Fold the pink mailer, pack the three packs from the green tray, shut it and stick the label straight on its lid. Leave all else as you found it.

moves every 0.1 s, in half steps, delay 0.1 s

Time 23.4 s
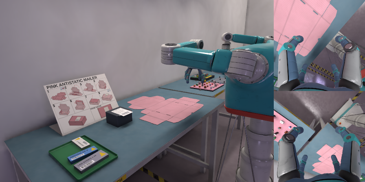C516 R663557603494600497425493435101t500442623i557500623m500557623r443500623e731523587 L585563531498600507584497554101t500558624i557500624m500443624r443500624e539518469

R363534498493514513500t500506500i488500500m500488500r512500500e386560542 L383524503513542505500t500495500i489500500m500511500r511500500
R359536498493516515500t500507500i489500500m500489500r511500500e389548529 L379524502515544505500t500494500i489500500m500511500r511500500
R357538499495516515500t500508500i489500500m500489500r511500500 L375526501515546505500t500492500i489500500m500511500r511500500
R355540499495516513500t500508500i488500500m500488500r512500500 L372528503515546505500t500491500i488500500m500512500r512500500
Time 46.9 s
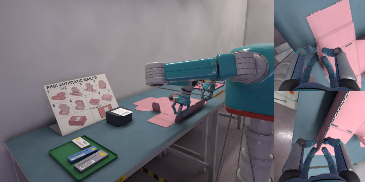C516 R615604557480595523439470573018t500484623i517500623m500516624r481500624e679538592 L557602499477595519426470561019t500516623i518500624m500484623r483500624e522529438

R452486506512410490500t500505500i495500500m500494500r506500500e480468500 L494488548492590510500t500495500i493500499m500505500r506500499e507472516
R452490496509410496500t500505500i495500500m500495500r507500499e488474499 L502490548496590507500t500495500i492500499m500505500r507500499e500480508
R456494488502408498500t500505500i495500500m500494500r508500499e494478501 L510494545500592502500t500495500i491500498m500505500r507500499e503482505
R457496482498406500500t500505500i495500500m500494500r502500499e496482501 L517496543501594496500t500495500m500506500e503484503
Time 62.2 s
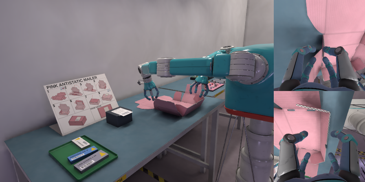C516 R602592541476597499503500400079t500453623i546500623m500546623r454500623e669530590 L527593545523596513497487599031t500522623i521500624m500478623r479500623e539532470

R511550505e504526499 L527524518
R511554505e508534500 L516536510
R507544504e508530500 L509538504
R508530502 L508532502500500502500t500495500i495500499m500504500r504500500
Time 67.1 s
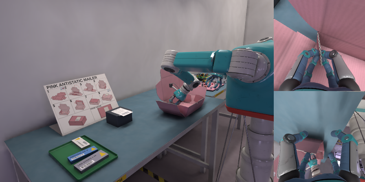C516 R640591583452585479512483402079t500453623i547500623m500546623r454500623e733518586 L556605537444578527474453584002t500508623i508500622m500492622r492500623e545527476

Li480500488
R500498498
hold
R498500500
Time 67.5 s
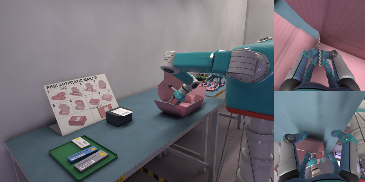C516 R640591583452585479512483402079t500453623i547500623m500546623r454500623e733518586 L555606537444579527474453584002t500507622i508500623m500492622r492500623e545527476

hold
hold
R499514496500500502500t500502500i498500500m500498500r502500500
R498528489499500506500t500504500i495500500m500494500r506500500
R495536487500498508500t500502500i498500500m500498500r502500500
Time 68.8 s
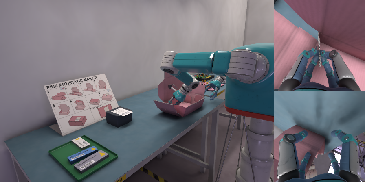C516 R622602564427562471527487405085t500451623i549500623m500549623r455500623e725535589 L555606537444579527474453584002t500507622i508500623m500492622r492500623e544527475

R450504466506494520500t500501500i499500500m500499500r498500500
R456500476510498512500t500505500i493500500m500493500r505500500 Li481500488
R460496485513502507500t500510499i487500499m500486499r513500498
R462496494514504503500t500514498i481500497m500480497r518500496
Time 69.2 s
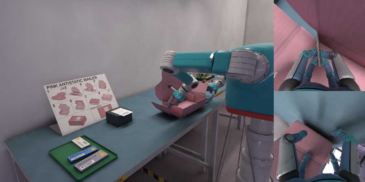C516 R614603558422555472531495405079t500454623i546500623m500546623r460500623e721547589 L555606537444579527474453584001t500507622i509500623m500493622r492500623e544527475

R466496497512506501500t500512499r511500498
R472498498513508497500t500499501i503500501m500504501r487500503
R478500497514510493500t500497501i505500502m500506502
R483502494515516481500t500497501i506500502m500507502r479500505
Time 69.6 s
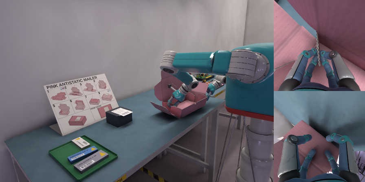C516 R609603557420557480526504404058t500463622i535500622m500534622r476500620e720556586 L554606537444578527473452584001t500507622i509500623m500493622r492500623e544527475

R483504492516522467500t500503500i499500500m500500501r485500504
R486504491512526456500i494500499m500494499r495500502
R486504491509528442500t500507498i488500497m500487497r505500499
R483506492504526425500t500511497i482500495m500482495r511500496
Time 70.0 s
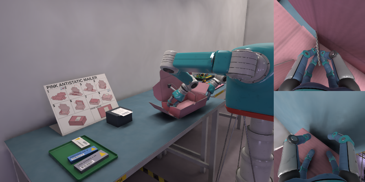C516 R609604556439579500509507401053t500465622i533500622m500532622r478500620e707561587 L554605537444578527473452584001t500507622i509500623m500493622r492500623e544527475

R483504492502522415500t500512497i483500495m500483495r508500497
R487508493506516419500t500498502i505500503m500506503r482500506
R487520495509512430500t500494503i511500504r480500506
R482532498515510442500m500512504r484500505
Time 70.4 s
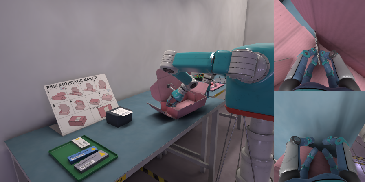C516 R610606555478597506503506400039t500472622i524500621m500524621r478500621e682557588 L551605537442577526473452583000t500506622i512500624m500492622r493500623e543527474

R482532498519510451500r494500501
R484522500516508463500
R488506499
R492498498505504485500m500501500r493500500
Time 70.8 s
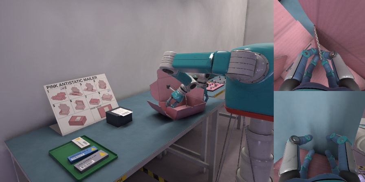C516 R608611556498599514502514401051t500467623i532500623m500532623r475500623e672557585 L552607537443578525473453584002t500507622i512500625m500491623r493500623e544527475

Rr490500500
Rr488500500
R494500499501500494500r486500500 Lt500486491i473500483m500521486r521500485
R507498506494500499500r484500501 L520502504496504491500t500479484i464500471m500530475r530500474
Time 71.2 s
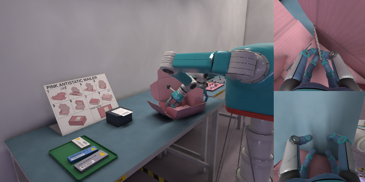C516 R609611556500599515500515401052t500467623i532500623m500533623r475500622e671557585 L552607537443578525473453584002t500507622i512500625m500491623r493500623e544527475

R524492513487500503500r483500501 L519498506490504488500t500477482i461500467m500533472r533500470
R540486521481500510500r484500500 L515494505490504490500m500533471r533500469
R555480529478500518500 L511492505492504490500r532500470
R576470537470500526500 L503494503i465500470
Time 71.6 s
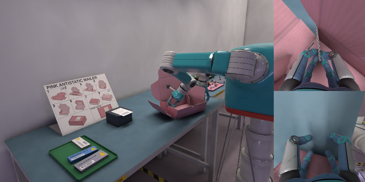C516 R615610559493600503500503400052t500467623i532500623m500533623r461500623e688556589 L554606538448583521472460587001t500506622i509500624m500491622r494500622e544527475

R585458543466498533500r500500501
R577450533473496529500r508500501
R555452518481498520500r509500500
R537458508487498513500r508500500
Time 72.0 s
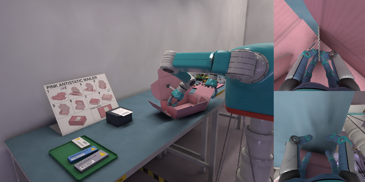C516 R631600566471594481503481402052t500467623i532500623m500533623r463500623e719546590 L555606538450584520472462588001t500506622i509500624m500491622r494500622e544527475

R530468505490498510500 L500498500
R518482502
hold
hold
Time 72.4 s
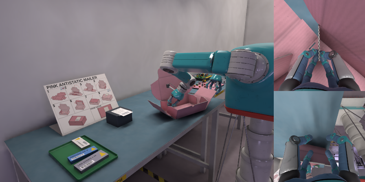C516 R635595567467591476505476403052t500467623i532500623m500533623r467500623e725542588 L555606538449584520472462588001t500506622i509500624m500491622r494500622e544527475

hold
R500498498 Li466500471m499533471
R500492498498504502500t500505500i496500500m500495500r504500500 Lm499533470
R500470492487518512500r505500500 Lm499533470
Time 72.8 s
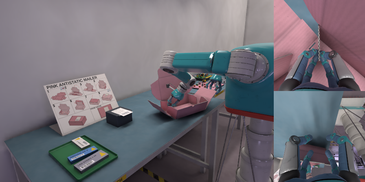C516 R635594566465590475502474403048t500470623i531500623m500531623r469500623e725542588 L555606538449584520472462588001t500506622i509500624m500491622r494500622e544527475

R497446487477532522500t500505500i495500500m500495500r505500500 Lm499533470
R493440484472538527500t500505500i495500500m500495500r505500500e549478480 Li467500471m498533470
R488450481472538527500t500502499i498500499m500497499r503500499e546488479 Lm498533470
R480482481478524526500t500508498i490500497m500489497r511500497 Lm498533470
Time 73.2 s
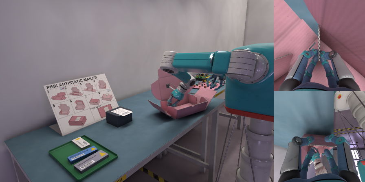C516 R633584563444578471485456411038t500474623i526500623m500526623r473500623e735538584 L555606538449584520472462588001t500506622i509500624m500491622r494500622e544527475

R473516484485508521500t500502499i498500499m500497499r503500499 Lm498533470
R470530485493500513500t500506498i492500498m500491497r508500497 Lt499478483i467500472m498533470
R470528485498500508500t500497501i503500502m500504501r497500501 Lt499478483m498533470
R476522487i503500502m500504502 Lt499478483m498533470
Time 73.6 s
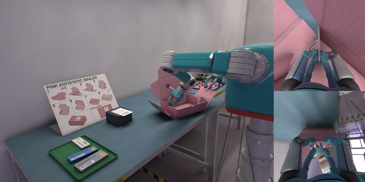C516 R626588560434568468487448415027t500479621i521500621m500519621r480500621e734546584 L555606538449584520472462588001t500506622i509500624m500491622r494500622e544527475

R484516490 Lt499478483m498533470
R491508494500500500500 Lt499478483m498533470
Rm500501500r499500501 Lt499478483m498533470
Lt499478482m497533469
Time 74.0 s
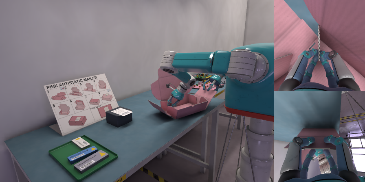C516 R624591559434568468487448415036t500475623i525500623m500525623r475500623e731550584 L555606538449584520472462588001t500506621i509500624m500491622r494500622e544527475

Lt499478482m497533469
Lt499478482m497533469
Lt499478482m497533469
R502498500 Lt499478483m497533469
Lt499478483m497533469
R502496500 Lt499478483i467499473m497533469
Lt499478483m497533469
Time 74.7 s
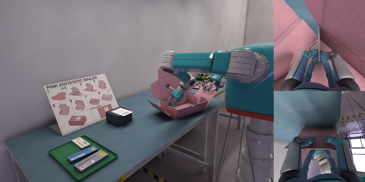C516 R624591559434568468487448415036t500475623i525500623m500525623r475500623e731550584 L555606538449584520472462588001t500506621i509500624m500491622r494500622e544527475

Lt499478483i468499473m497533469
Lt499478483i468499473m497533469
Rt500504500i495500500m500495500r505500500 Lt498479485i470499476m497532472r530499473
Lt498480486i471499478m496531473r529499475
Rt500504500i495500500m500495500r505500500 Lt498481486i472499479m496530474r528499476
Rt500504500i495500500m500495500r506500500 Lt498481487i473499481m496529476r528499477
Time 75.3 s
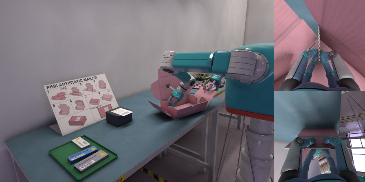C516 R624591559434568468487448415027t500479623i520500623m500520623r480500623e731550584 L555606538449584520472462588001t500506622i509500624m500491622r494500622e544527475

Rt500504500i495500500m500495500r505500500 Lt498482487i474499481m496529476r527499477
Rt500504500i495500500m500495500r506500500 Lt498482487i474499482m496529476r527499478
Rt500504500i494500500m500495500r506500500 Lt498482487i475499482m496528476r527499478
Rt500504500i494500500m500495500r506500500 Lt498482488i475499483m496528477r526499479
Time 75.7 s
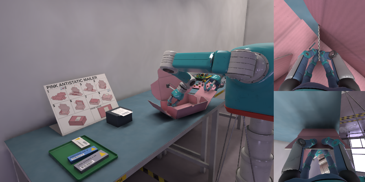C516 R624591559434568468487448415018t500484623i515500624m500515623r485500624e731550584 L555606538449584520472462588001t500506622i509500624m500491622r494500622e544527475

Rt500504501i494500500m500495500r506500500 Lt498482488i475499483m496528477r526499479
Rt500504500i494500499m500495499r506500499 Lt498483488i476499483m496528477r526499479
Rt500505500i493500499m500494500r506500499 Lt498483488i476499483m496528477r526499479
Rt500506500i498500499m500495500r503500499 Lt498483488i476499483m496528477r526499479
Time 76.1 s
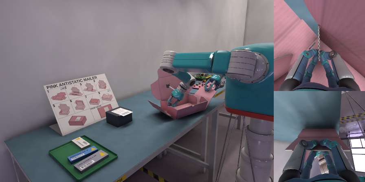C516 R624591559434568468487448415007t500489624i510500624m500510624r491500624e731550584 L555606538449584520472462588001t500506622i509500624m500491622r494500623e544527475

Rt500504500m500497500r501500499 Lt498483488i476499484m496528477r526499479
Rt500507495i487500492m500489493r513500492 Lt498483488i476499484m496528477r526499479
Rt500514490i476500485m500479485r523500485 Lt498483488i476499484m495528477r526499479
Rt500519486i471500478m500473478r529500478 Lt498483488i476499484m495528477r526499479
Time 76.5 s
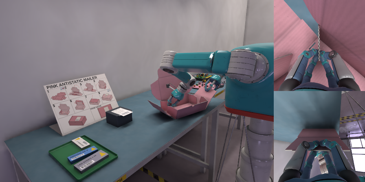C516 R624591559434568468487448415003t500491623i508500623m500508623r492500623e731550584 L555606538449584520472462588001t500506622i509500624m500491622r494500623e544526475

R498498508500498498500t500517488i472500480 Lt498483488i477499484m495528477r526499479
R495496521503494495500i473500480 Lt498483488i477499484m495528477r526499479
R489494539507488487500m500475480r527500480 L500498500498498498500t498483488i477499484m495528477r526499479
R480496553510482482500 Lt498483488i477499485m495528477r526499479
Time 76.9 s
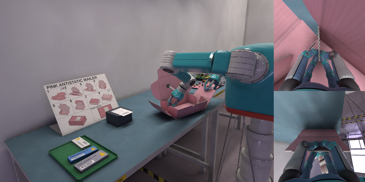C516 R622591565441573466490452413002t500492622i508500622m500507622r493500623e728549586 L555606538450584519471463588001t500506622i509500624m500491622r494500622e544527475

R474496564511476480500 L500498502497500497500t498483488i477499485m495528477r526499479
R469496567513474480500 L500498502t498483488i477499485m495528477r526499479
R466496562515476481500 L500498502498500498500t498483488i477499485m495528477r526499479
R465494556515478481500 L500498502497500495500t498483488i477499485m495528477r526499479
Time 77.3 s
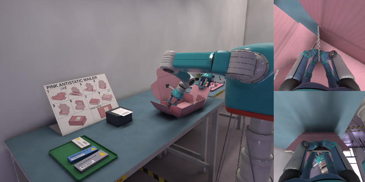C516 R616591577457583464500460408002t500492622i508500623m500507622r493500623e712549591 L555606539451585518471465589001t500506622i509500624m500491622r494500622e545526476

R467494546519482480500 Lt498483488i477499485m495528477r526499479
R473492531524486475500 Lt498483488i477499485m495528477r526499479
R476490509532492466500 Lt498483488i477499485m495528477r526499479
R476490489540498460500 Lt498483488i478499485m495528477r526499479
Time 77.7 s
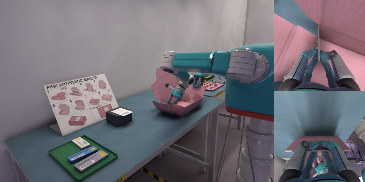C516 R610590584478595476504476403002t500492622i508500623m500507622r493500623e694544593 L555606539452586517470466589001t500506622i509500624m500491622r494500622e545526476

R480492481544500458500 L500500500t498483488i478499485m495528476r526499479
R482498480541500462500 Lt498483488i478499485m495528476r526499479
R489502485529500472500 Lt498483488i478499486m495528477r526499479
R494502490516500483500 Lt498483488i478499486m495528477r526499479
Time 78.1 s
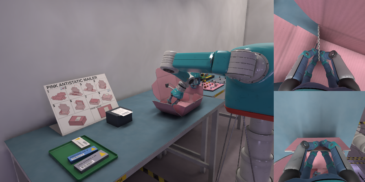C516 R606590581505600505503505400002t500492622i508500623m500507622r493500623e676539592 L555606539452586517470466589001t500506622i509500624m500491622r494500622e545526476

R499502496508502492500 Lt498483488i478499486m495528477r526499479
Lt498483488i478499486m495528476r526499479
Rt500509495i485500491m500486491r515500491 Lt498483488i479499486m494528476r526499479
Rt500499500i499500500m500500501r501500500 Lt498483488i479499486m494528476r526499479
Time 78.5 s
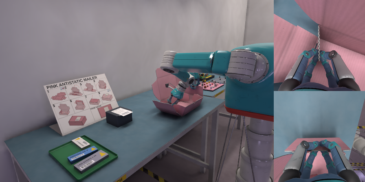C516 R606591581507599507502507400003t500491622i509500623m500507622r492500623e674539591 L555606539452586517470466589001t500506622i509500624m500491622r494500622e545526476

Rt500499500i501500500m500502500r499500500 Lt498483488i479499486m494528476r526499479
Rt500498500i502500500m500503500r497500500 Lt498483488i479499486m494528476r526499479
Rt500497499i503500499m500504499r496500499 Lt498483488i479499487m494528476r526499479
Rt500492500i509500500m500509500r490500500 Lt498483488i479499487m494528476r526499479
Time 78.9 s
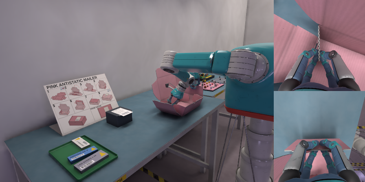C516 R606591581508599507502507400008t500489623i511500623m500510622r490500623e674538591 L555606539452586517471466589001t500506622i509500624m500491622r494500622e545527476

Rt500485500i515500499m500515500r484500500 Lt498483488i479499487m494528476r526499479
Ri514500499m500512500 Lt498483488i479499487m494528476r526499479
Rt500493501i508500500m500508501r492500501 Lt498483488i479499487m494528476r526499479
Rt500500501i502500501m500503501r498500501 Lt498483488i479499487m494528476r526499479
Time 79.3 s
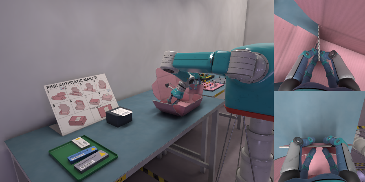C516 R606591581508599507502507400035t500475623i525500622m500523623r476500623e674539591 L555606539452586517470466589001t500506622i509500624m500491622r494500622e545526476

R505496503487498513500 Lt498483488i479499487m494528476r526499479
R515492514461498538500r501500500 Lt498483488i480499487m494529476r526499479
R525486524448500550500i499500500 Lt498483488i480499487m494529476r526499479
R529480527455502545500 Lt497483488i480499487m494529476r526499479
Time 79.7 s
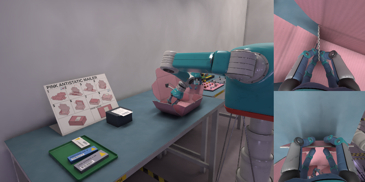C516 R608590583485598483503484401034t500476624i524500623m500524623r476500623e689542593 L555606539452586517470466589001t500506622i509500624m500491622r494500622e545526476

R525466524468500532500 Lt497483488i480499487m494529476r526499479
R523450524484500519500e544484504 Lt497483488i480499488m494529476r526499479
R528458521494500511500t500492500i507500500m500507500r493500500 Lt497483488i480499488m494529476r526499479
R536482512502500509500t500484500i516500500m500516500r484500500 Lt497483488i480499488m494529476r526499479
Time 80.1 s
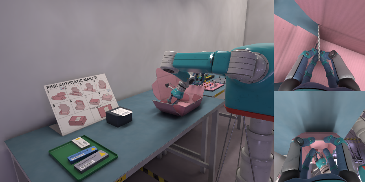C516 R614582588469590469507469405036t500475624i525500623m500525623r475500623e702541594 L555606539452586517471466589001t500506622i509500624m500491622r494500622e545527476

R547506502506500510500t500478500i522500500m500522500r478500500 Lt497483488i480499488m494529476r526499479
R552516495508500512500 Lt497483488i480499488m494529476r526499479
R556522488508498512500t500491499 Lt497483488i480499488m494529476r526499479
R557524484508498512500 Lt497483488i481499488m493529476r526499479
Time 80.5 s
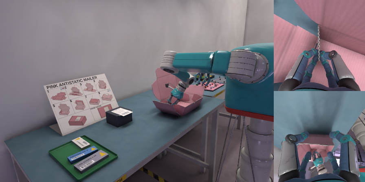C516 R626586587461588474510476404078t500454623i546500623m500546623r455500624e717541591 L555606539452586517471466589001t500506622i509500624m500491622r494500622e545527476

R557524484508500512500 Lt497483488i481499488m493529476r526499479
R553524483508500510500 Lt497483488i481499488m493529476r526499479
R545522483506500510500 Lt497483488i481499488m493529476r526499479
R536516487505500507500 Lt497483488i481499488m493529476r526499479
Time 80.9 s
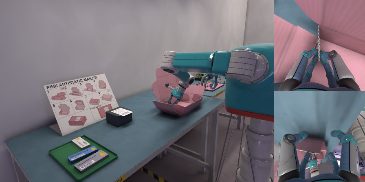C516 R635591584454586478512481403080t500453623i546500623m500546623r454500623e732538586 L555606539452586517471466589001t500506622i509500624m500491622r494500622e545527476

R524508493 Lt497483488i481499489m493529476r526499479
Lt497483488i481499489m493529476r526499479
R502500498 Lt497483488i481499489m493529476r526499479
Lt497483488i481499489m493529476r526499479
R500498498 Lt497483488i481499489m493529476r526499479
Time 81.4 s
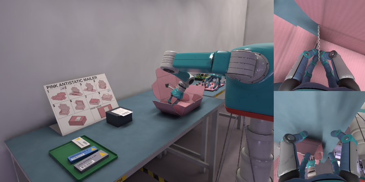C516 R639592584453586479512482402080t500453623i546500623m500546623r454500623e735537585 L555606539452586517471466589001t500506622i509500624m500491622r494500622e545527476

R498504498502498502500t500499500i501500500m500501500r499500500 Lt497484490i483498490m493527478r525499481
R497518497501498506500 Lt497485490i484498491m494526479r524499482
R493530494502498509500 Lt497485490i484498491m494526480r523499482
R489532494504498511500 Lt497486491i485498492m494525481r523499483
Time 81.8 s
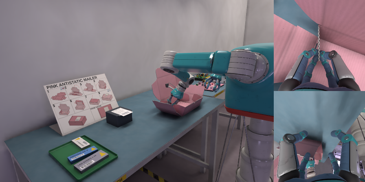C516 R637596583450584479514484402081t500453623i547500623m500547623r453500623e736539584 L555606539452586517471466589001t500506622i509500624m500491622r494500623e545527476

R478528481501498515500t500501500 Lt497486491i485498492m494525481r522499483
R458520460496496518500 Lt497486491i485498492m494524482r522499484
R448514448495494521500t500498500i503500500m500503500r497500500 Lt497486491i485498492m494524482r522499484
R450508446500492527500e482542496 Lt497486491i486498492m494524482r522499484
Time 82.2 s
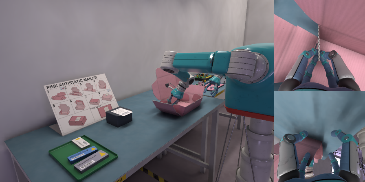C516 R628601574438574475520485403083t500452623i548500623m500548623r452500623e733548583 L555606539452586517471466589001t500506622i509500624m500491622r494500623e545527476

R454508449502492529500t500495500i504500500m500504500r495500500 Lt497487491i486498492m494524482r522499484
R451508452499490531500 L501504496503500503500t497487491i486498492m494524482r521499484
R461508463497492524500 L503508495507500508500t497487491i486498492m494524482r521499484
Rr497500500 L506512493510500512500t497487491i486498492m494524482r521499484
